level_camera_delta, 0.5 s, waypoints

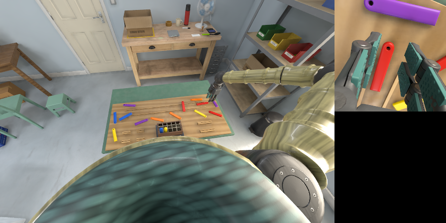R 386 767 647, 0 100 0, 19 0 -98, 36. Base. Head -15 57. Camera 850, 0 83 55, 100 0 0

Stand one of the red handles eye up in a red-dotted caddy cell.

R499554500500500500500
